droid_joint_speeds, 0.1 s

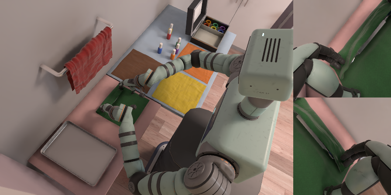R joints 44 36 -55 101 40 -81 84, 516 -100 21, 7 1 -100, 99 13 7, 56, tips 13 6 104, 17 78 104, 4 72 105. L joints 33 18 -36 97 31 -87 65, 519 71 21, 7 -1 -100, -99 15 -7, 54, tips 13 -6 104, 18 -73 105, 4 -72 106. Torso joints 269. Base. Camera 219 419 969, 16 -49 -86, -87 -48 11

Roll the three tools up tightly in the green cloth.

[0.00, 0.07, 0.10, 0.29, 0.25, -0.34, 0.11, 0.35, 0.000, 0.000, 0.000, 0.000, 0.000, 0.000, 0.000, 0.000, 0.000, -0.06, -0.02, 0.09, 0.30, 0.14, -0.38, 0.07, 0.35, 0.000, 0.000, 0.000, 0.000, 0.000, 0.000, 0.000, 0.000, 0.000, 0.000, 0.000, 0.000, 0.00]
